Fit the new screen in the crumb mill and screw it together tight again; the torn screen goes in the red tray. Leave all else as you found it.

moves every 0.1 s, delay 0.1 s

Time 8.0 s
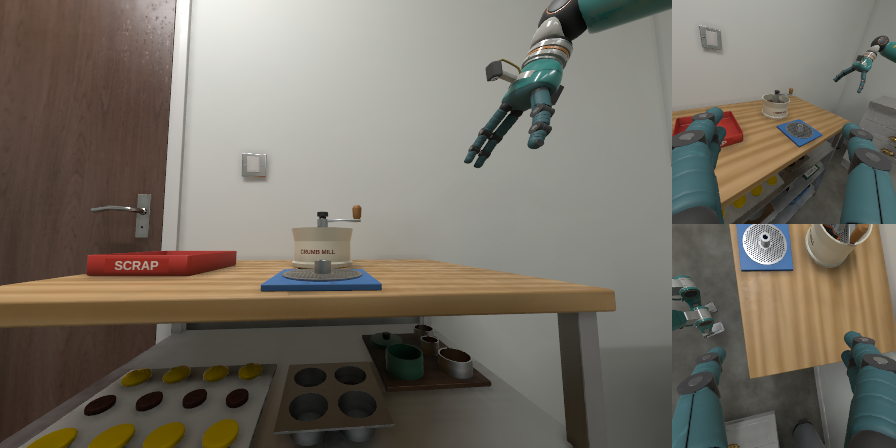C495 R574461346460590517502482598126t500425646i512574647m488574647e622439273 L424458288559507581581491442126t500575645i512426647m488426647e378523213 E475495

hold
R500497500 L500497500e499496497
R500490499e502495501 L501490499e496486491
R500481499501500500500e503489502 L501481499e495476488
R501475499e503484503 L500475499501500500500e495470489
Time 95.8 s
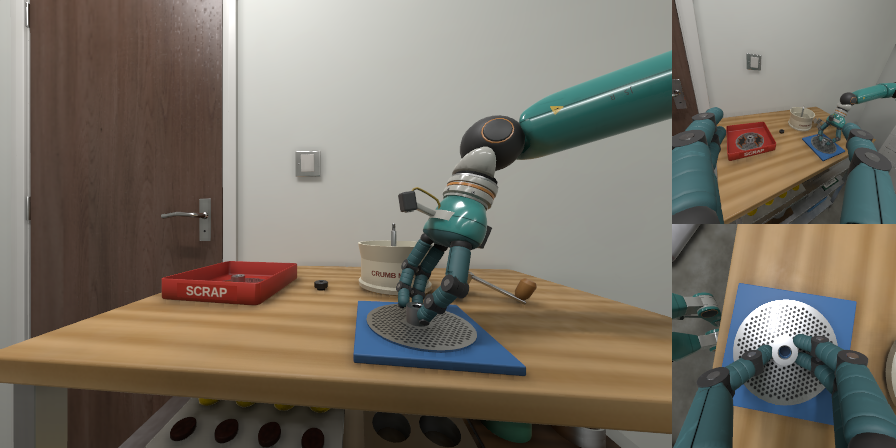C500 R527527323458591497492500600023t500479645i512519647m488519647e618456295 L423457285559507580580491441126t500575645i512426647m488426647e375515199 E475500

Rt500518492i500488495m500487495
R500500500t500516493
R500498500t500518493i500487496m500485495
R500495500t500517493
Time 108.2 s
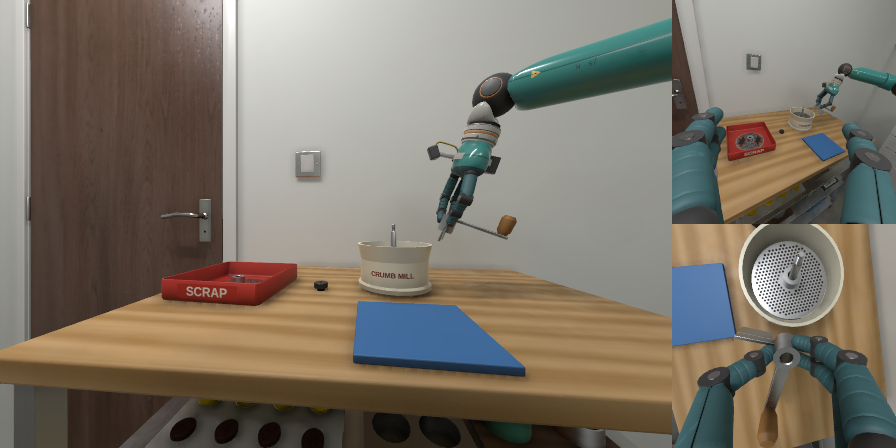C500 R556495363476595518522488597017t500483644i512516645m488518646e616453296 L423457285559507580580491441126t500575645i512426647m488426647e375515199 E475500

R463480517495493485500e445506548
R463484516495493485500
R463489515495493485500e440492531
R468497514495494487500e446487521
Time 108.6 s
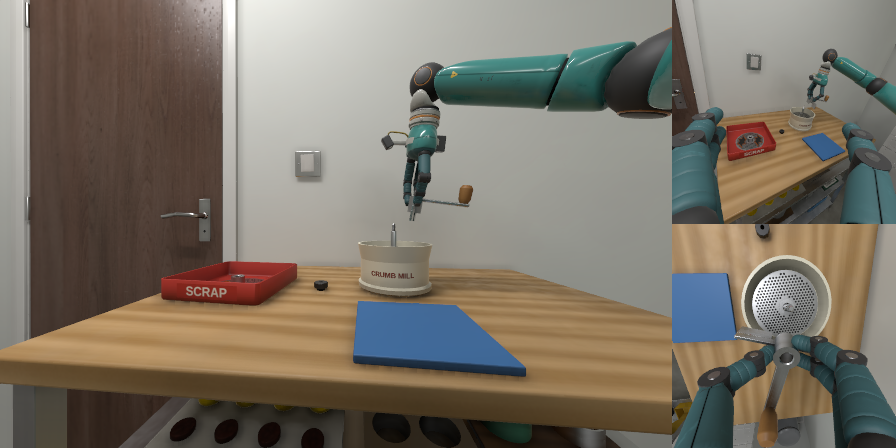C500 R541486370495599509509492599016t500483644i512516645m488518646e593457317 L423457285559507580580491441126t500575645i512426647m488426647e375515199 E475500

R480504509497496492500e467488510
R492510504499498496500e489495502
R499510501e500498499
R500507500e503498498
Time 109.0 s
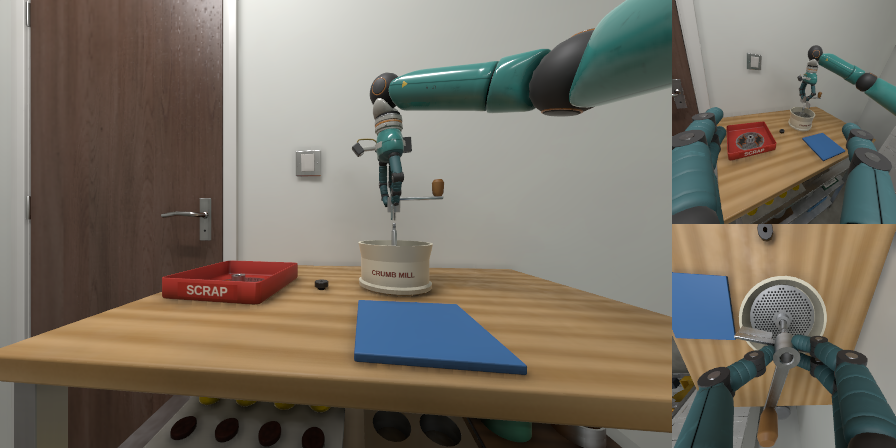C500 R532487374508600503502497600016t500483644i512516645m488518646e578452322 L423456285559507580580491441126t500575645i512426647m488426647e376515199 E475500

R500505500
hold
hold
hold
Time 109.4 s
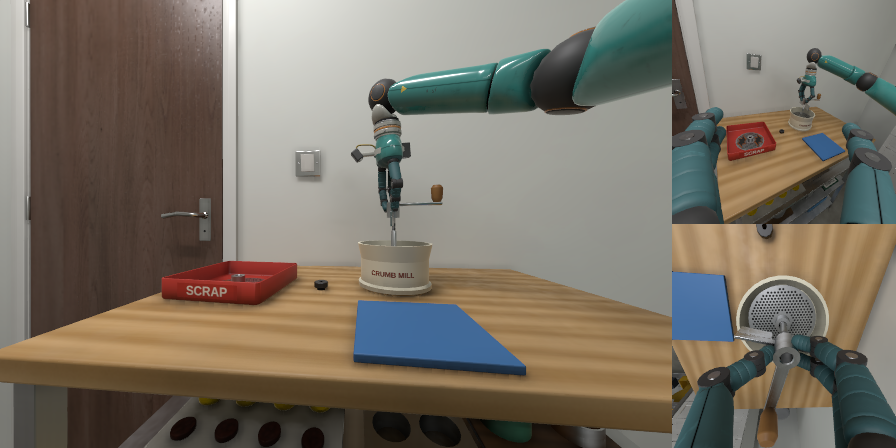C500 R532490374508600503502497600016t500483644i512516645m488518646e579452322 L423457285559507580580491441126t500575645i512426647m488426647e375515199 E475500

R501502499
R501505499
R500509499
R500512500
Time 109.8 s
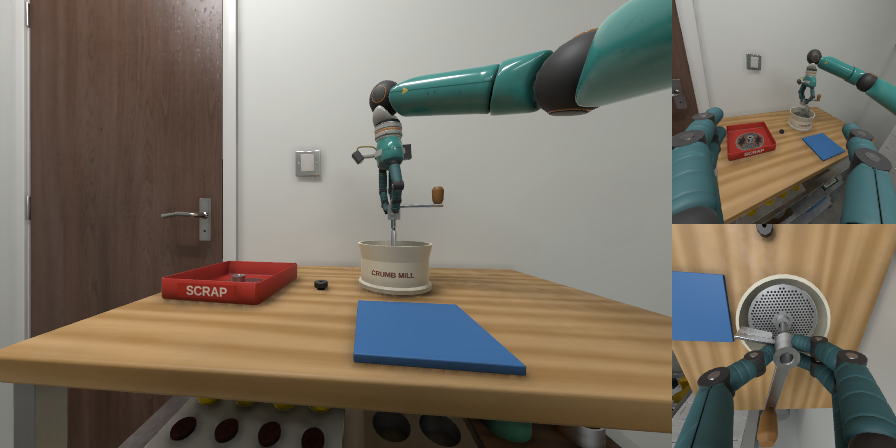C500 R532491374507600503502496600016t500483644i512516645m488518646e579453322 L423457285559507580580491441126t500575645i512426647m488426647e375515199 E475500

R500513500
R500512500
R500510500
R500507500
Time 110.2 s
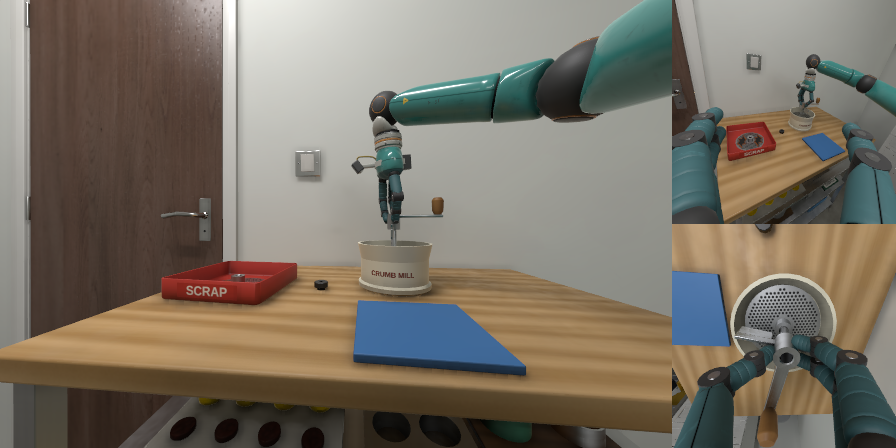C500 R532497374508600503502496600016t500483644i512516645m488518646e581455322 L423457285559507580580491441126t500575645i512426647m488426647e375515199 E475500

R500504500
Rt500529484m500473487
hold
hold
R500504499
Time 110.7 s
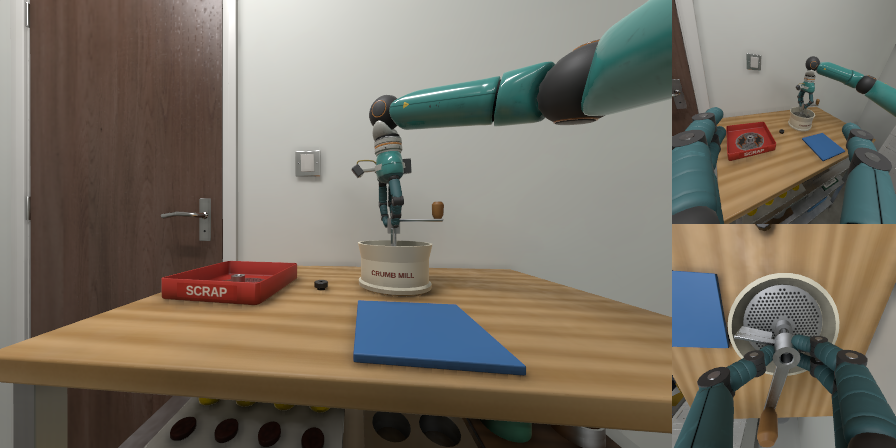C500 R532498374508600503502496600017t500483644i512516645m488517646e581456322 L423457285559507580580491441126t500575645i512426647m488426647e375515199 E475500

R500510499
R500514500
R500514500
R500512500
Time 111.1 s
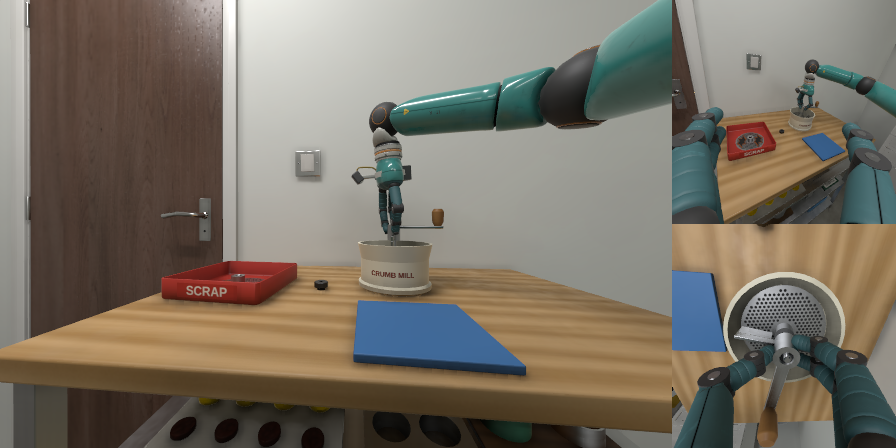C500 R532503374508600503502496600017t500483644i512516645m488517646e582457322 L423457285559507580580491441126t500575645i512426647m488426647e375515199 E475500

R500508500
hold
R500501499
hold
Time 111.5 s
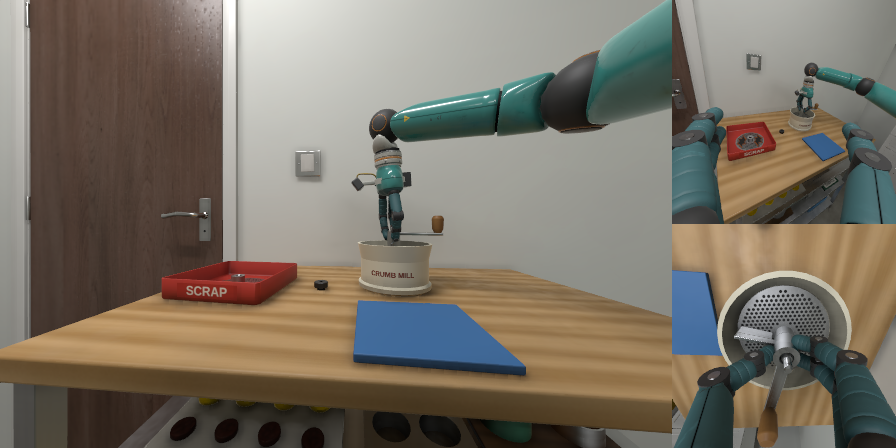C500 R532506374508600504502496600016t500483644i512516645m488518646e582458322 L423456285559507580580491441126t500575645i512426647m488426647e375515199 E475500

R500501500
R500501500500500500500t500523489i500482493m500479490
Rt500508497i500494498m500492497
R500500500t500499500i500501500m500501500
Rt500498500i500502500m500502500
R500499500t500497500i500503500m500503500
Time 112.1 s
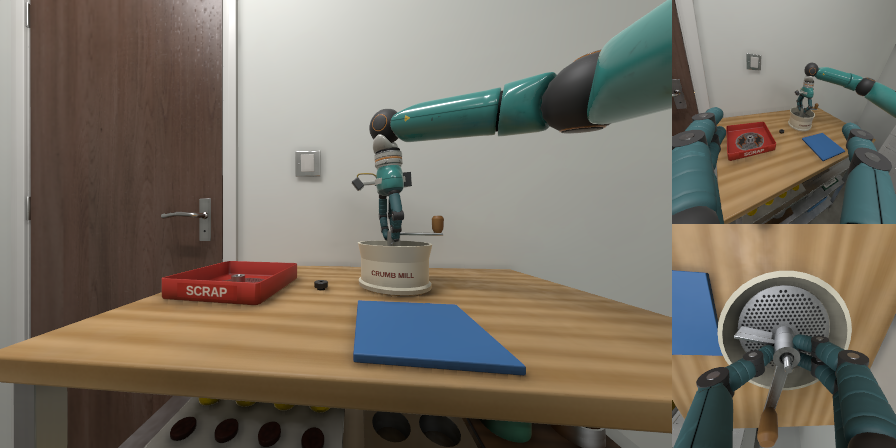C500 R532506374507600504502496600020t500481644i512518646m488519646e582458322 L423457285559507580580491441126t500575645i512426647m488426647e375515199 E475500

R500495500t500496500i500503500m500504500
R500489500t500491501i500509500m500509500
R500478500m500507500
R497470500500499500500i500506501
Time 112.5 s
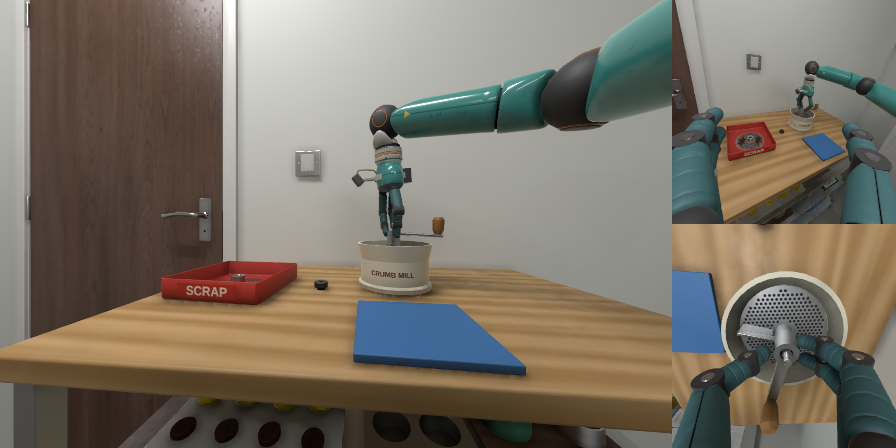C500 R532502374508600504502496600033t500475645i512524646m488526646e582458322 L423457285559507580580491441126t500575645i512426647m488426647e375515199 E475500

R484473498499495501500t500497501
R469482497499491501500
R459495496498487501500
R455507495498486502500e470500507
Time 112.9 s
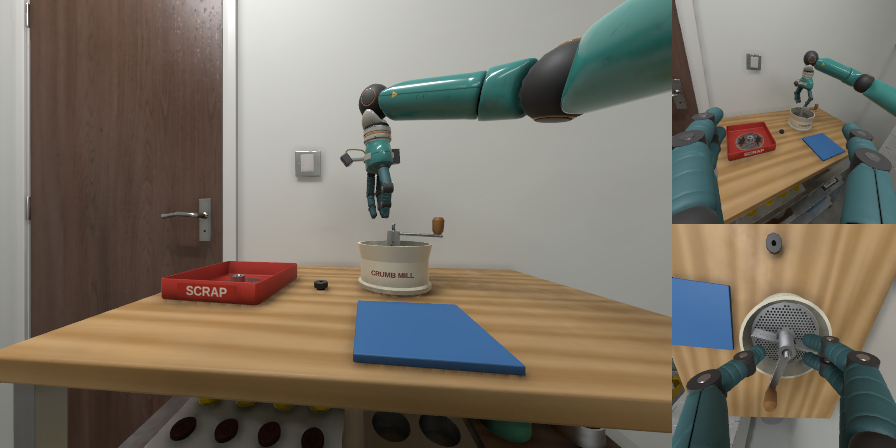C500 R523492373506600503493497600041t500471646i512528647m488528646e576454324 L423456285559507580580491441126t500575645i512426647m488426647e375515199 E475500

R454514494498485503500
R455518494499486503500
R459526495499487502500
R464531496499488502500
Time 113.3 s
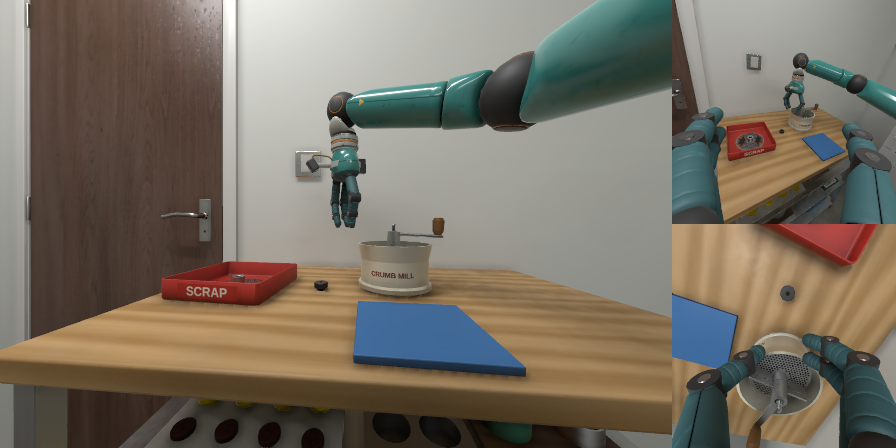C500 R504499370502600501472499596041t500470646i512528647m488528646e563456327 L423457285559507580580491441126t500575645i512426647m488426647e375515199 E475500

R473536497499491502500
R482538498499494501500
R492531499
R497521499
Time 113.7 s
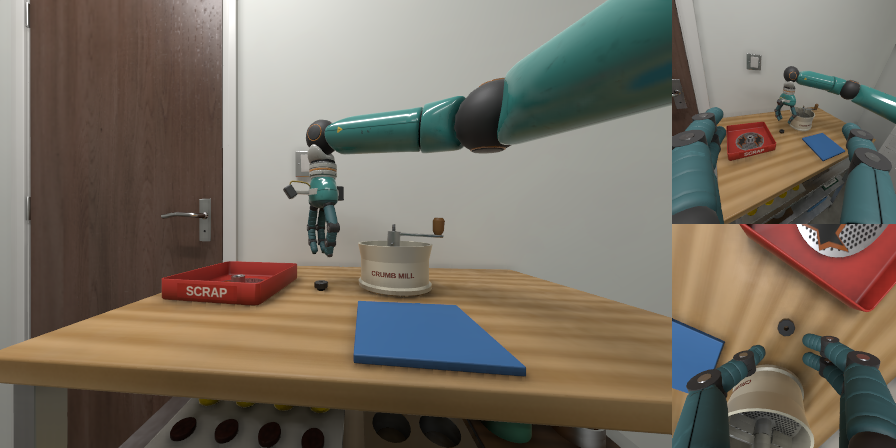C500 R494514369501600500460501592041t500470646i512528647m488528646e555463328 L423457285559507580580491441126t500575645i512426647m488426647e375515199 E475500

R499512499
R500507500
R500503500
R500502500
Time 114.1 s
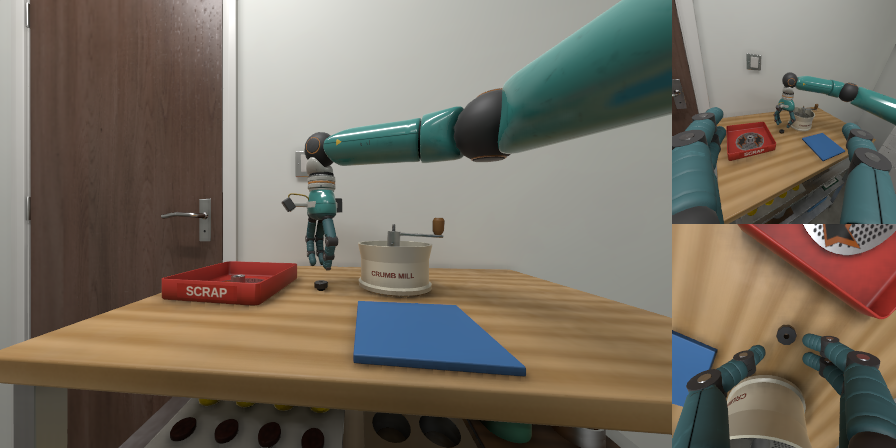C500 R493519369501600500460500592041t500470646i512528647m488528646e555467329 L423457285559507580580491441126t500575645i512426647m488426647e375515199 E475500

hold
hold
hold
R499504500
R499510500
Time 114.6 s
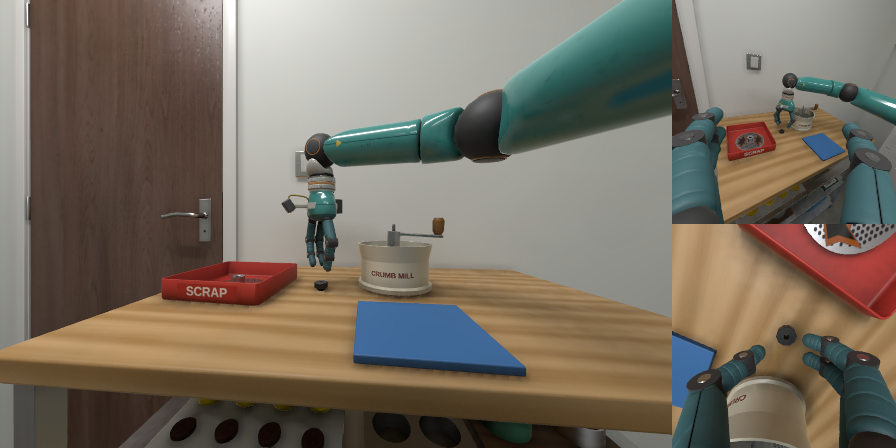C500 R493520369500600500460500592041t500470646i512528647m488528646e555467329 L423457285559507580580491441126t500575645i512426647m488426647e375515199 E475500

R499516500
R499518500
R499517500500500501500
R499513500
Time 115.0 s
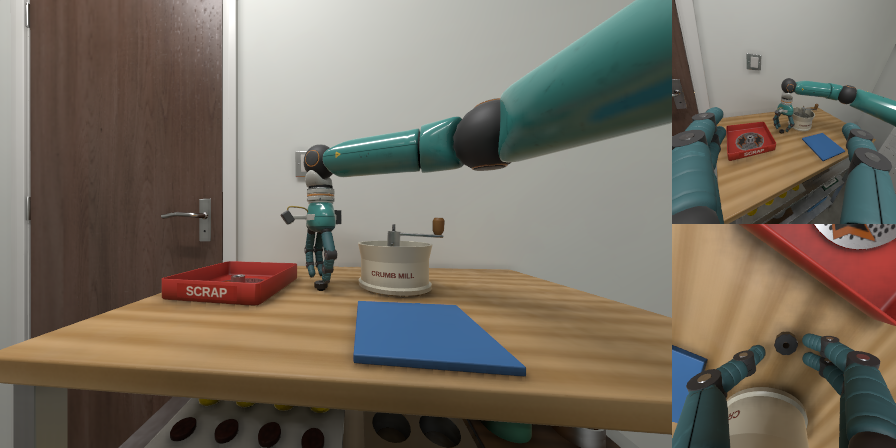C500 R493527369500600500460500592041t500470646i512528647m488528646e555470329 L423457285559507580580491441126t500575645i512426647m488426647e375515199 E475500

R500510500
R500507500
hold
R500501500
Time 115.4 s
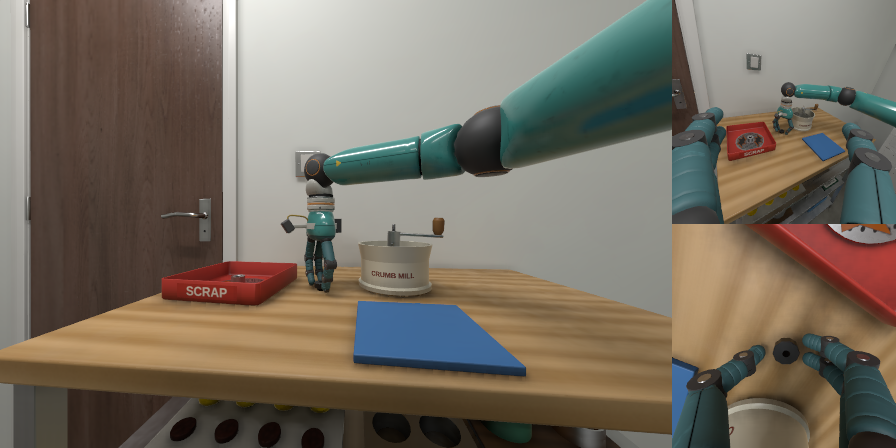C500 R492530369500600500460500592041t500470646i512528647m488528646e555472329 L423457285559507580580491441126t500575645i512426647m488426647e375515199 E475500

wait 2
Rt500505500i500495500m500496500
Rt500512500i500488500m500488500
Rt500512500i500488500
Rt500502499i500499499m500496500
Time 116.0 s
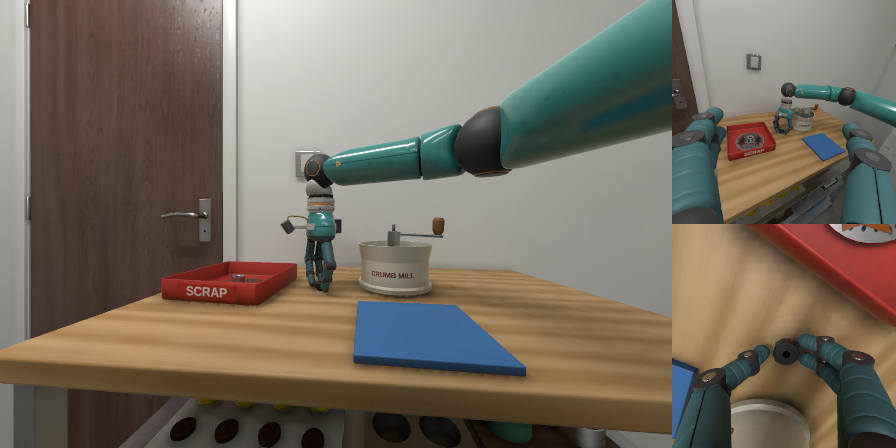C500 R492531369500600500460500592027t500478646i512521647m488522647e555472329 L423457285559507580580491441126t500575645i512426647m488426647e375515199 E475500

Rt500506498i500496499m500496499
Rt500513495i500491497m500492497
Ri500490497m500491497
R500497500t500513495i500490496m500490496
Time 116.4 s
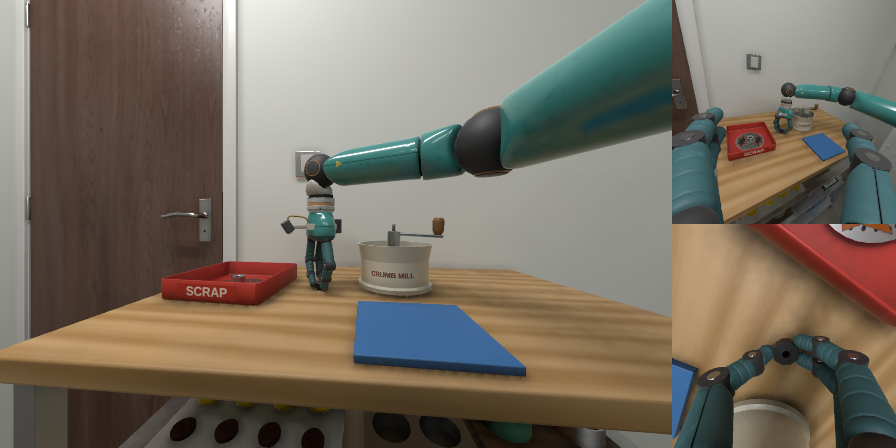C500 R492531369500600500460500592021t500481645i512518646m488520647e555472329 L423457285559507580580491441126t500575645i512426647m488426647e375515199 E475500

R500492500t500513495i500489496m500489496
R500486500t500515494i500488496m500488496
R500482500
R500483500t500516494m500488496
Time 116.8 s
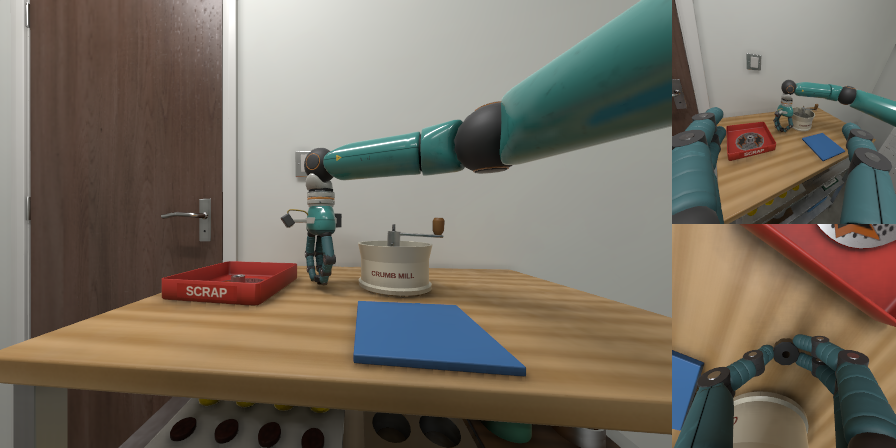C500 R492526369500600500460500592020t500481645i512518646m488519646e555471329 L423457285559507580580491441126t500575645i512426647m488426647e375515199 E475500

R500487500i500488496m500487496
R500493500i500487496
Rt500517493
Rm500486495
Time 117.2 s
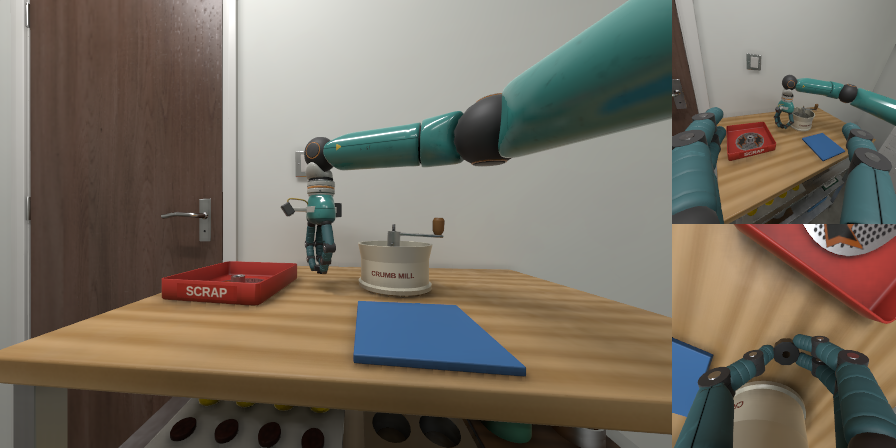C500 R492522369500600500460500592020t500482645i512518646m488519646e555468329 L423457285559507580580491441126t500575645i512426647m488426647e375515199 E475500

R500500500i500486495
R501499500t500518493m500485495
R503493501500499500500i500485495
R507484501t500519492i500485494
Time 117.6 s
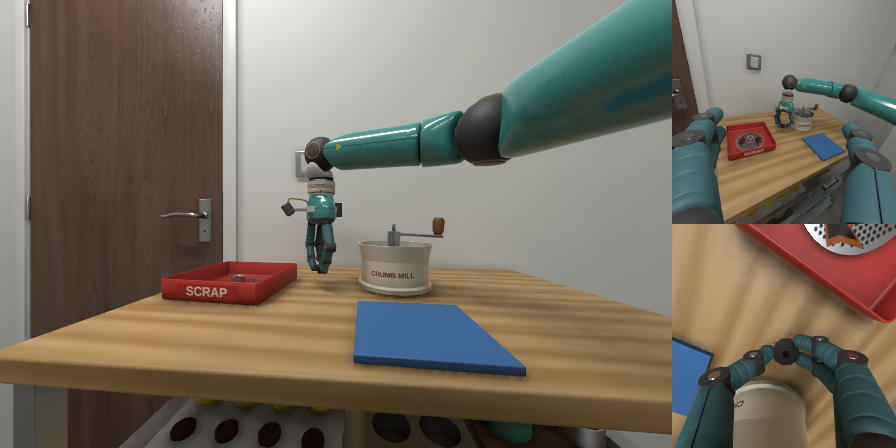C500 R493521369500600500460500592020t500482645i512518646m488519646e555468329 L423457285559507580580491441126t500575645i512426647m488426647e375515199 E475500

R519474502500498500500m500484494
R530467504500497500500i500484494
R539464505500496500500t500520491
R542465505500496499500
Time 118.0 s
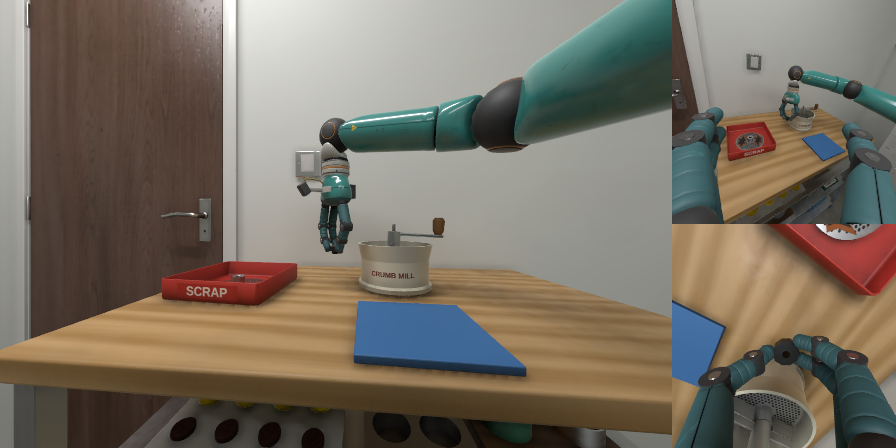C500 R502509371499600500457500590020t500482645i512518646m488519646e561463328 L423457285559507580580491441126t500575645i512426647m488426647e376515199 E475500

R543466506500496499500
R543467506500496500500
R545470506500495500500e526486490
R543475506500496499500e522486490
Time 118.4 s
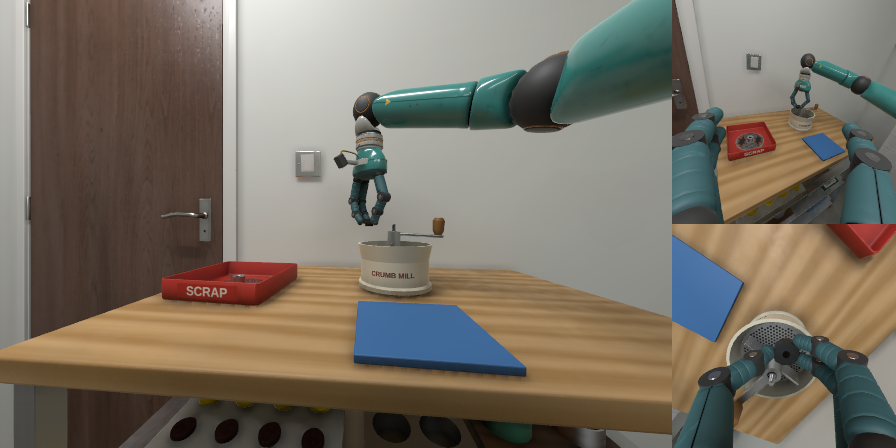C500 R521495373499600500451499587020t500482645i512518646m488519646e573457325 L423457285559507580580491441126t500575645i512426647m488426647e376515199 E475500

R531488504500497499500
R517500502
R507507501
R501506501
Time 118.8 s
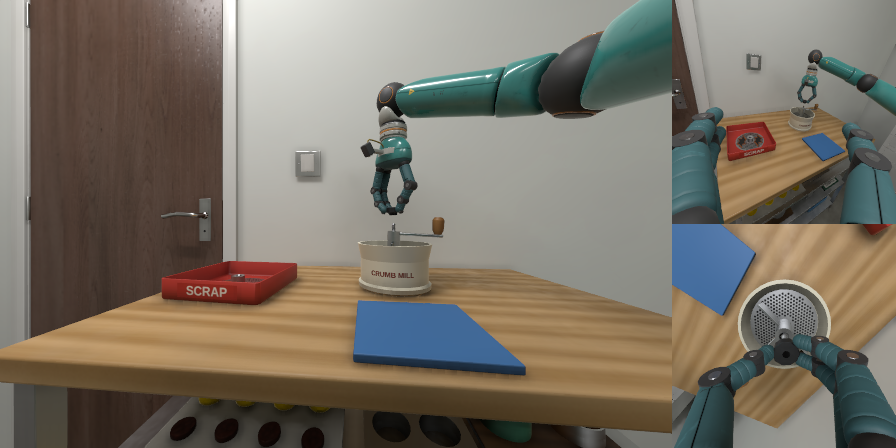C500 R533491374500600500448500585020t500482645i512518646m488519646e581454322 L423457285559507580580491441126t500575645i512426647m488426647e375515199 E475500

R500504500
hold
R500501500
hold
hold
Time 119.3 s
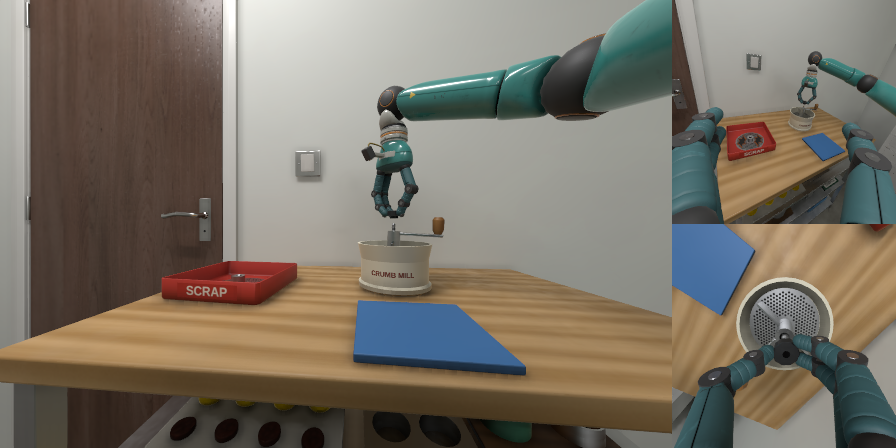C500 R533492374500600500448500585020t500482645i512518646m488519646e582454322 L423456285559507580580491441126t500575645i512426647m488426647e375515199 E475500

hold
R500501499
R500503499
R500506499
R500508500
R500509500
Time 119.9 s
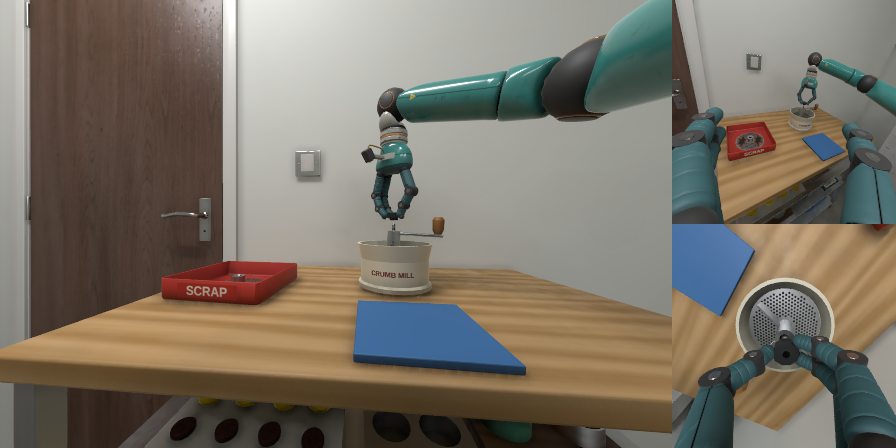C500 R533494374500600501448500585020t500482645i512518646m488519646e582455322 L423457285559507580580491441126t500575645i512426647m488426647e375515199 E475500

R500509500
R500508500
R500506500
hold
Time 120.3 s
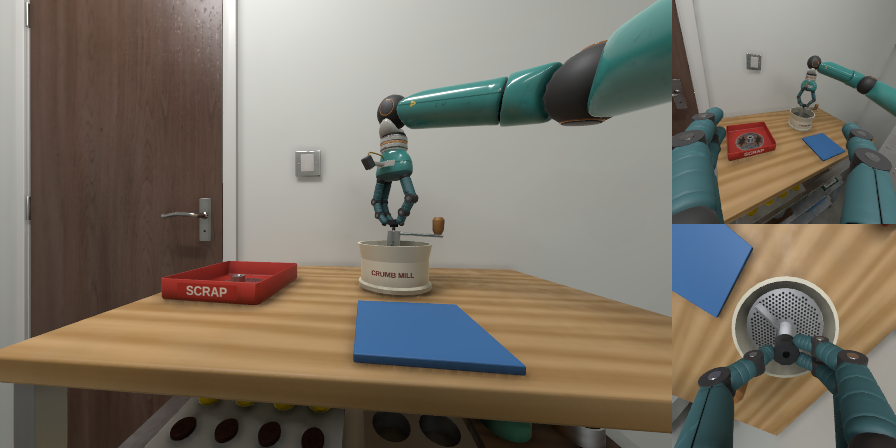C500 R533498374500600501448500585020t500482645i512518646m488519646e583456322 L423457285559507580580491441126t500575645i512426647m488426647e375515199 E475500

hold
R500502500
hold
R500501500499501500500t500522490i500482492m500482493
R500501500499511500500t500523489i500480492m500481493
R500501500500523500500t500524489
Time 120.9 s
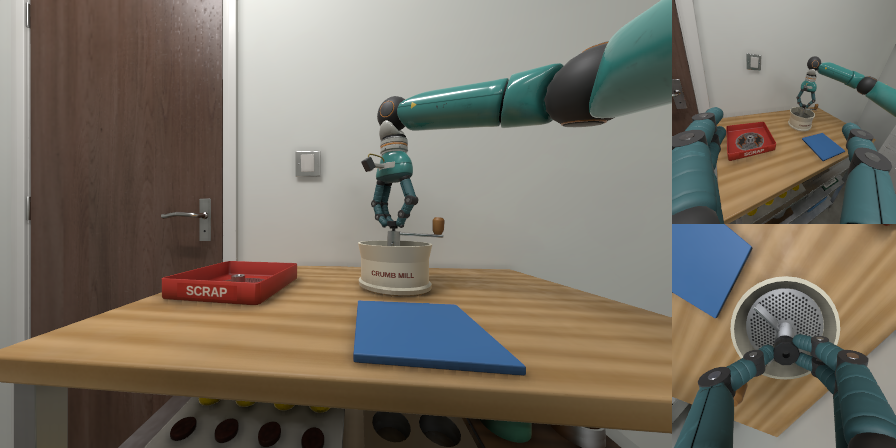C500 R533498374500600500449500586019t500482645i512517646m488519646e583457322 L423457285559507580580491441126t500575645i512426647m488426647e375515199 E475500

R500501500500537500500m500480492
R499501500500549500500
R499501500500554500500
R499501500500555500500
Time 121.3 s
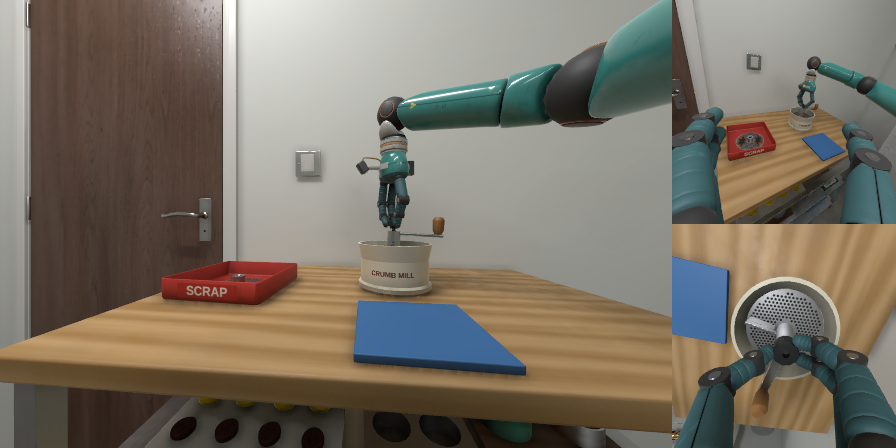C500 R533498374500600500497500600019t500482645i512517646m488519646e583457322 L423457285559507580580491441126t500575645i512426647m488426647e375515199 E475500

R500501500500555500500e500497499
R500501500500555500500
R500501500500555500500
R500501500500555500500
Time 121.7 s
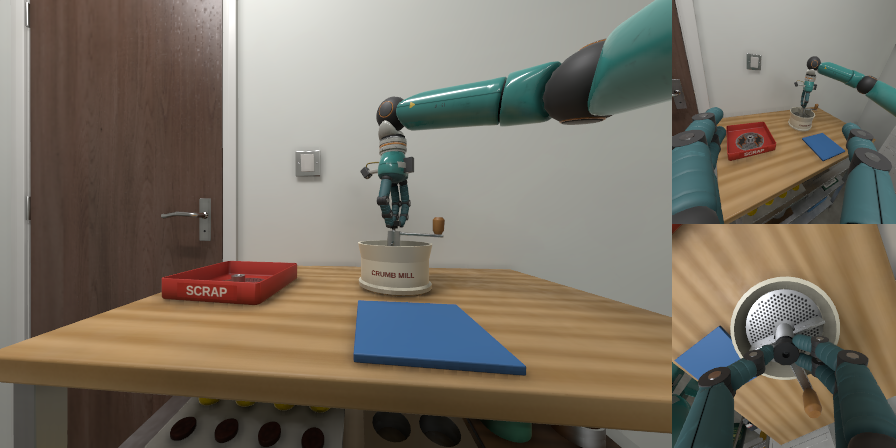C500 R532498374500600501570500571019t500482645i512517646m488519646e583456322 L423457285559507580580491441126t500575645i512426647m488426647e375515199 E475500

R500501499500555500500
R500501499500554500500e500496499
R500501499500554500500
R500501499500555500500
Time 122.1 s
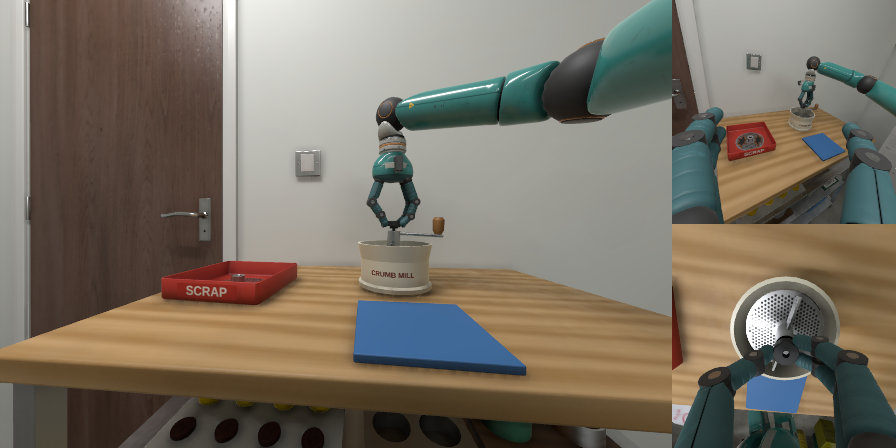C500 R532498375500600501600500497019t500482645i512517646m488519646e582455322 L423456285559507580580491441126t500575645i512426647m488426647e375515199 E475500

R499501499500556501500
R499501499500555501500
R499501499500554500500e499495499
R499501499500554500500
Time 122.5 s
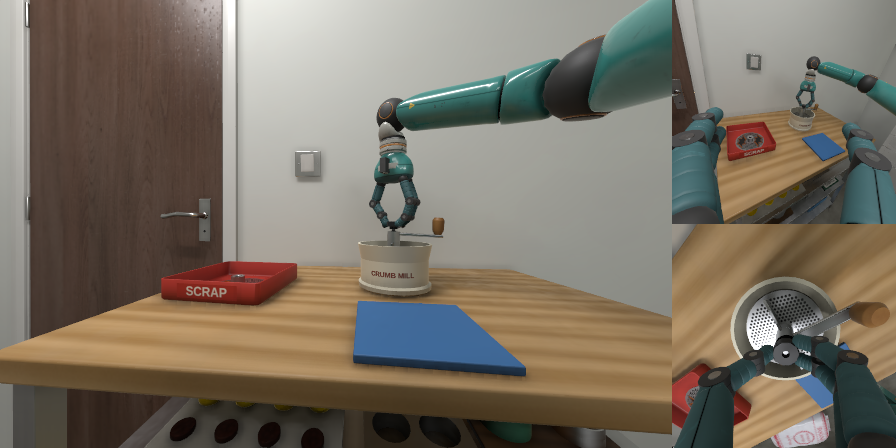C500 R533498375500600501567501425019t500482645i512517646m488519646e582455321 L423457285559507580580491441126t500575645i512426647m488426647e375515199 E475500

R499501499500555500500
R499501499500555501500
R499501499500555501500
R499501499500555500500
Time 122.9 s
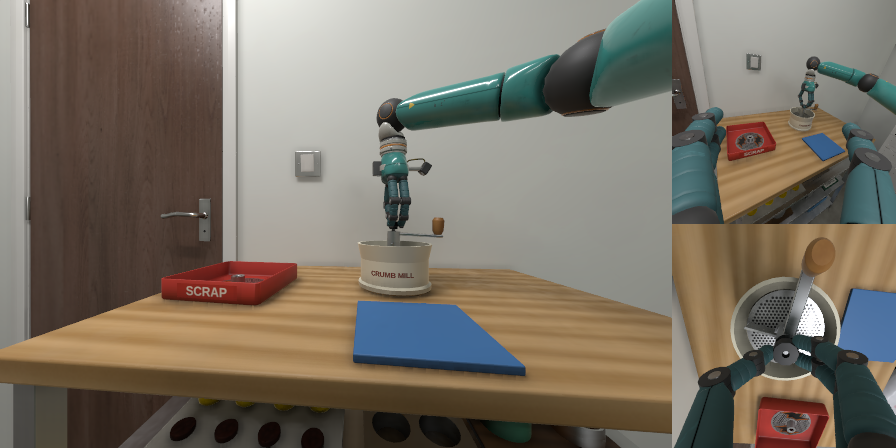C500 R533498375500600500492500400019t500482645i512517646m488519646e582453321 L423457285559507580580491441126t500575645i512426647m488426647e375515199 E475500

R499501499500555500500
R499500499500555500500
R499499499501554500500e501495498
R499499499501555500500
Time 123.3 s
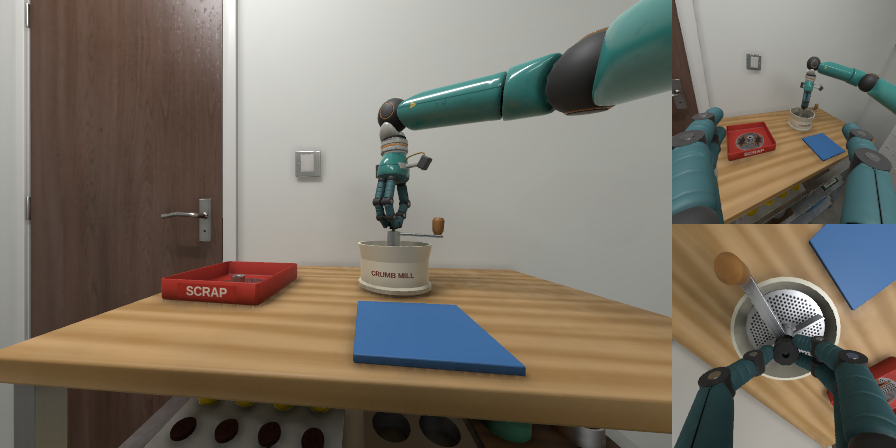C500 R533498375500600500422500437019t500482645i512517646m488519646e583453321 L423457285559507580580491441126t500575645i512426647m488426647e375515199 E475500

R499498499501555500500
R499498500500553501500
R499497500500544501500
R500497500500532500500
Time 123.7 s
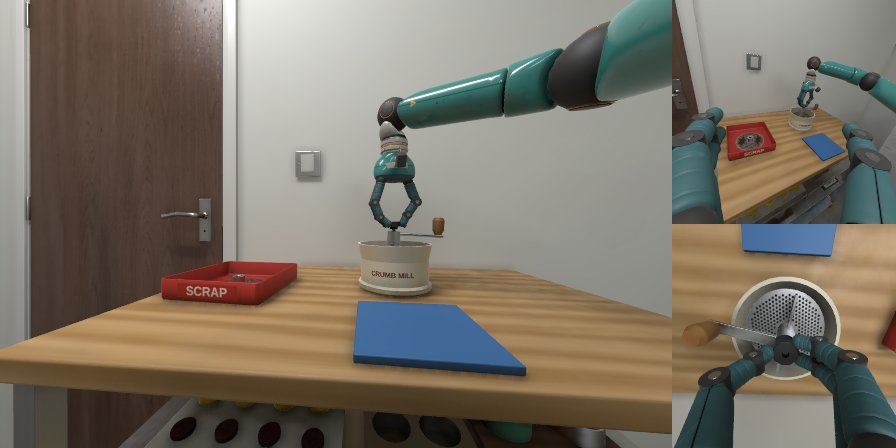C500 R533498374500600500401500512019t500481645i512517646m488518646e583452320 L423457285559507580580491441126t500575645i512426647m488426647e375515199 E475500

R500497500500517500500
hold
hold
Rt500519492i500485494m500486495
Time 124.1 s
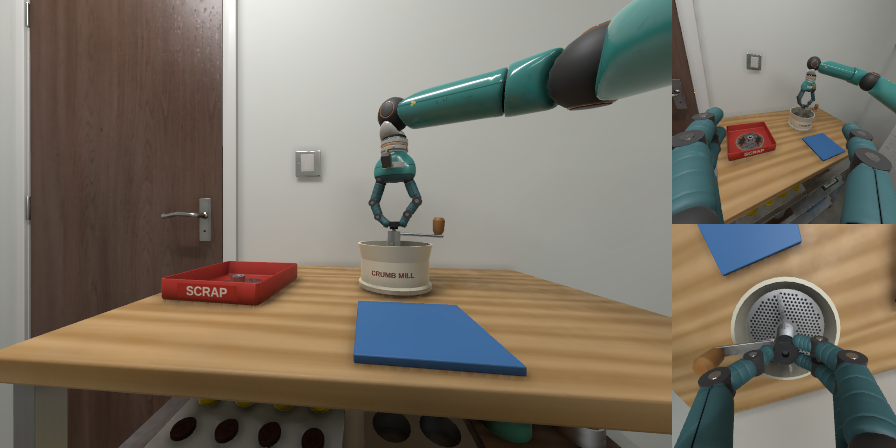C500 R533498374500600500409500541019t500481645i512517646m488519646e583451320 L423457285559507580580491441126t500575645i512426647m488426647e375515199 E475500

R500498500501499500500t500507498i500495499m500495499
R500498500501498500500t500499500i500501500m500501500
R500499500500494500500t500498500i500502500m500502500
R500500500499481499500t500497499i500503499m500503499e498496499
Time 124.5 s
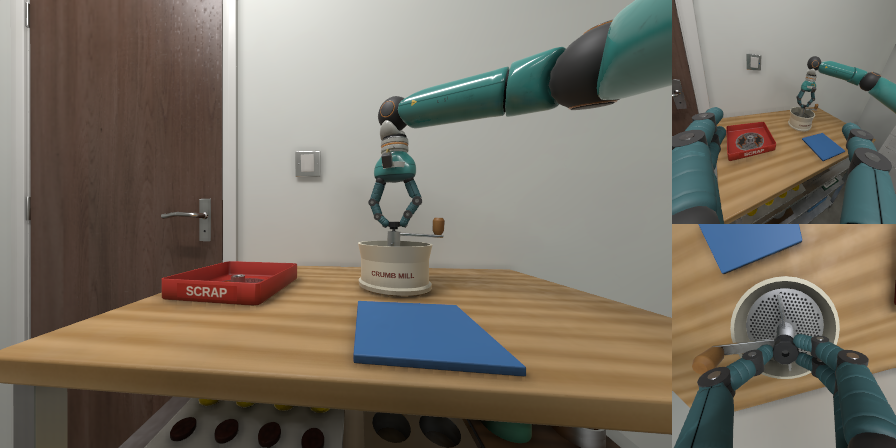C500 R533498374500600501408499539023t500479646i512519647m488520646e583451320 L423457285559507580580491441126t500575645i512426647m488426647e375515199 E475500

R500501500499466499500t500497499i500504499m500504499
R499501501500455500500t500496500i500505500m500505500
R500502501500448500500m500503501
R500501501500445500500m500501501
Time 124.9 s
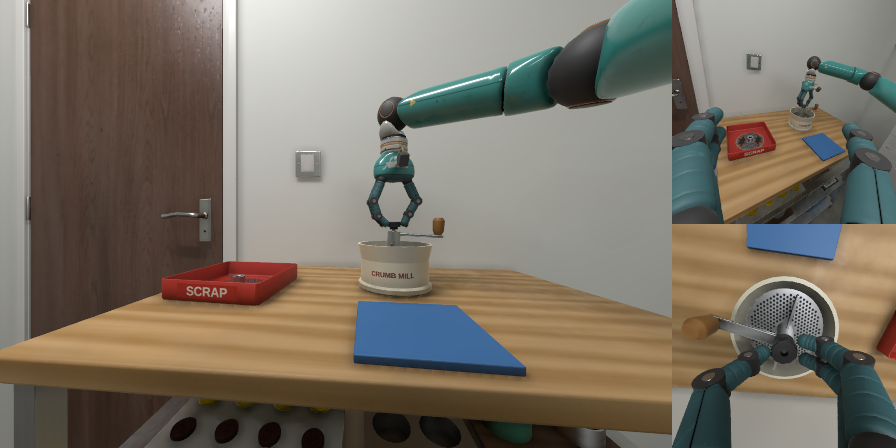C500 R533498374500600500401500487031t500476645i512523646m488524646e583451320 L423457285559507580580491441126t500575645i512426647m488426647e376515199 E475500

R499500500500444500500t500499500
R499501500500445500500
R499500501500444500500
R499500501500445499500
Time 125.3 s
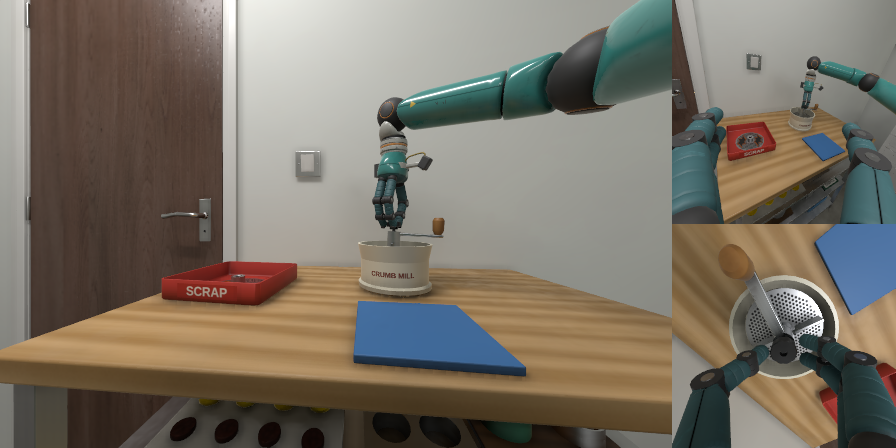C500 R533498375500600500442500418033t500474645i512525646m488525647e583453321 L423457285559507580580491441126t500575645i512426647m488426647e375515199 E475500

R499500500500444499500e498500501
R499500500499444500500
R499500500499444500500
R499501499500445500500
